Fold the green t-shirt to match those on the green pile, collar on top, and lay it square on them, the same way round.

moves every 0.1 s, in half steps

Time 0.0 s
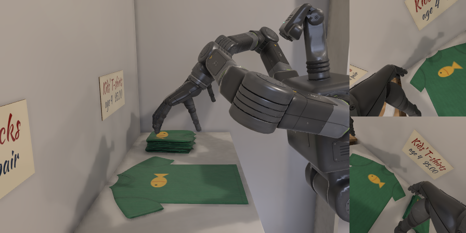C512 R522545560500600500400500500096t515488623i521606624m504606625r487607622l472604602e600491619 L503552478500600500600500500096t515512623i521394624m504394625r487393622l472396602e542522402

R502498499 L502498499
hold
R500494506
R498490520499502503500
R496486536497502503500e521522519
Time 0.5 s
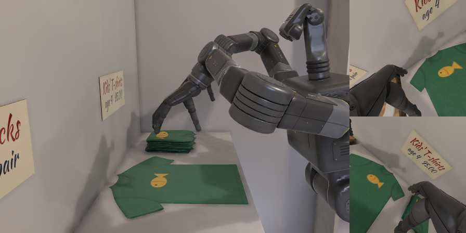C512 R522544561500600500400500500096t515488623i521606624m504606625r487607622l472604602e601492620 L503552478500600500600500500096t515512623i521394624m504394625r487393622l472396602e542522402

R493484552495502504500e528532525
R490482565493502505500e532540530
R489486578492502506500e534554536
R490492586491500504500e533566538
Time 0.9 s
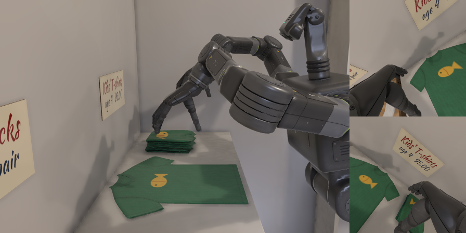C512 R519542575496600494400496502096t515488623i521606624m504606625r487607622l472604602e607500626 L503552478500600500600500500096t515512623i521394624m504394625r487393622l472396602e542522402

R492500590491498504500e529578540
R490512591489494505500e522590538
R487526585486488503500e514598535
R484542571486482503500e500606530
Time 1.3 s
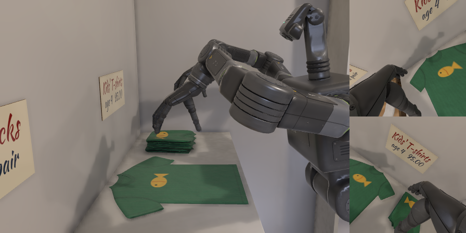C512 R516545592495599485400494496096t515488623i521606624m504606625r487607622l472604602e611517633 L503552478500600500600500500096t515512623i521394624m504394625r487393622l472396602e542522402

R475556556488476503500e482612525
R466566533491470504500e464612517
R459574510491462504500e445610509
R450574484493454505500e430600498
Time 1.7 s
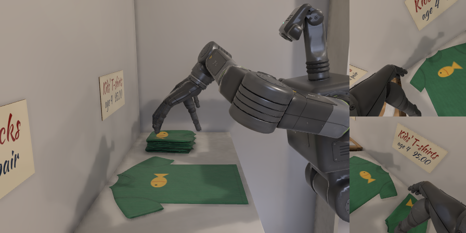C512 R509559598497597476404491475096t515488623i521606624m504606625r487607622l472604602e605539637 L503552478500600500600500500096t515512623i521394624m504394625r487393622l472396602e542522402

R441574457497448508500e415588487 L503498497
R436566433502444510500e402572478
R432560413505442513500e394558468
R434548402511440515500e391540461
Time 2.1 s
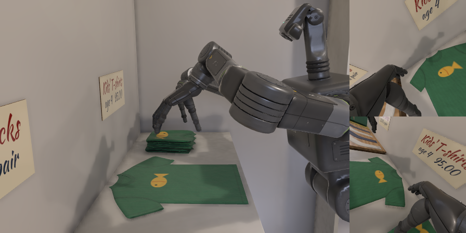C512 R496572584500597476421485441096t515488623i521606624m504606625r487607622l472604602e586555633 L503552478500600500600500500096t515512623i521394624m504394625r487393622l472396602e542522401

R437534394513440516500e390522454
R444524391517440519500e395506450
R451514392518442518500e403494447
R458506398519446520500e411482446
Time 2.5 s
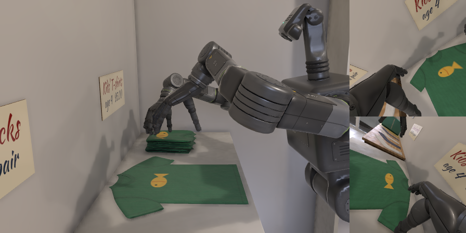C512 R485577564496599486452486413096t515488623i521606624m504606625r487607622l472604602e566557623 L503552478500600500600500500096t515512623i521394624m504394625r487393622l472396602e542522401

R465500409520450518500e422476448
R472498421520456518500e435472451
R476494432519464516500e445470456
R482492445517470515500e456472462
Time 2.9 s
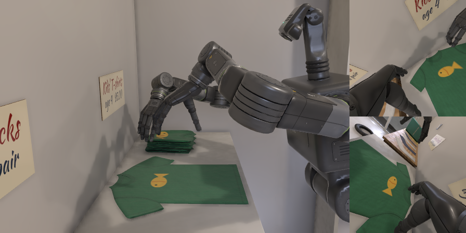C512 R479577550487599497480495402096t515488623i521606624m504606625r487607622l472604602e552551613 L503552478500600500600500500096t515512623i521394624m504394625r487393622l472396602e542522402

R488494460513476510500e468478470
R493494473508484508500e478486479
R498496486504492505500e489492489
R501496493
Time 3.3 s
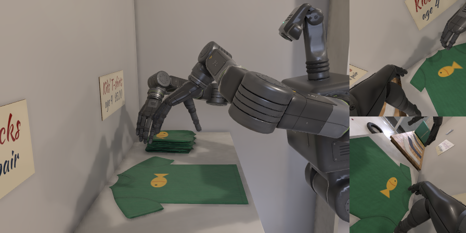C512 R477577545483598501490499400096t515488623i521606624m504606625r487607622l472604602e548548609 L503552478500600500600500500096t515512623i521394624m504394625r487393622l472396602e542522402

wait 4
R502496499
R504496498
hold
hold
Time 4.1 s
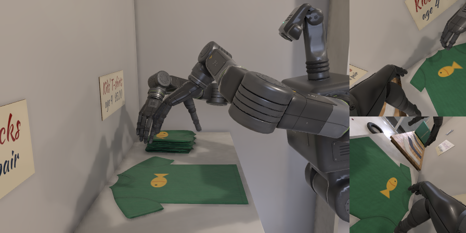C512 R478576545483598501490499401096t515488623i521606624m504606625r487607622l472604602e548548609 L503552478500600500600500500096t515512623i521394624m504394625r487393622l472396602e542522402

hold
R497498499t500504501i500497501m500496500r500496500l500497502 L512498508500506500500t500497501i500503501m500504500r500504500l500503502
R493498499t500509501i500491501m500491500r500491500l500493504 L523500519500516500500t500491501i500509501m500509500r500510500l500507504
R488498498500498500500t500511501i500489501m500488500r500488500l500491504 L537504532500526500500t500488501i500511501m500512500r500512500l500509505
R486500497t500513500i500488500m500488500r500488500l501491504 L547508541500532500500t500489500i500512500m500512500r500512500l501509504
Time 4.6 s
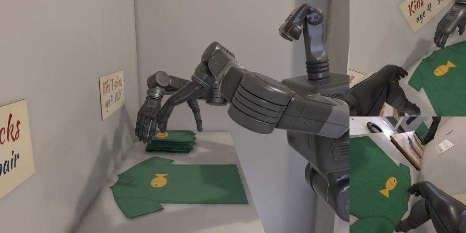C512 R476576545483598501490499400086t515496624i521597626m504598625r488598622l472598606e547548608 L506553481500600500600500491086t515504625i521403626m504402625r488402622l472402606e542522402

R483502496500498500500t500512500i500489500m500488500r500488500l501492503 L551510546500536500500t500489500i500511500m500512500r500512500l501510504
R483506496t500506500i500498500m500498500r500494500l500495502 L552514548500538500500t500495500i500503500m500502500r500506500l500505502
R484508498502498499500t501519499i500490500m500494499r500496500l500495501 L549518547502538499500t501481500i500509500m500505500r500504500l500504501
R483508496t500502500i500497500m500497500 L549522545502538499500t500497500i500502500
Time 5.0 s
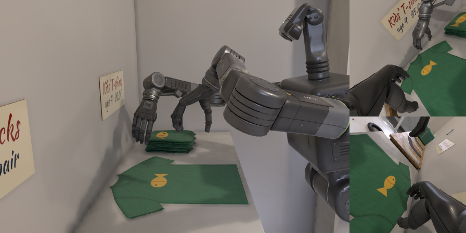C512 R473578544483599501491499400064t515509624i521588626m504589625r488588622l472589609e545548605 L516556490500600500594500467065t515492625i521412626m504411625r488412622l472411609e540524405

R483510496t500512499i500493500m500495500 L549524545500538500500t500487499i500507500m500505500
R483510496501498502500t499493500i500502499m500499500r500499500 L549526545500536500500t499506500i500499500m500501500
R486514497i500502500 L547528546500536500500e487514521
R486514497m500501500 L544530544502536499500
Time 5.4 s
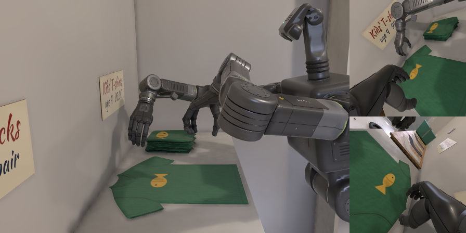C512 R469580544483599501493500400058t515512624i521584625m504585625r488586622l473588609e542549602 L524561500500600499583500445059t515489625i521416626m504415625r488413622l473412609e537527408

R486514497 L544532544502538499500
R486514497 L542534545502538499500
R486516497 L542536543501538502500
R486518497500498500500 L540536544501536502500
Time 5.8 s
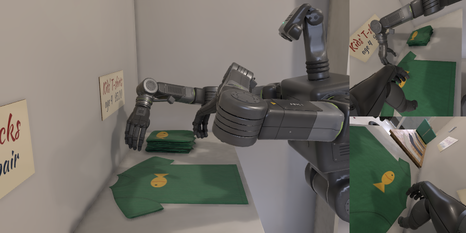C512 R466584543483598501493500400062t515509624i521586626m504586625r488586622l473588609e541550599 L532568509500600500567500425062t515492625i521415626m504414625r488413622l473412609e534532413

R488518496 L540538544500536500500
R488518496 L539538542500536500500
R488518496 L536540541500538500500
R488518496 L537540543502538499500
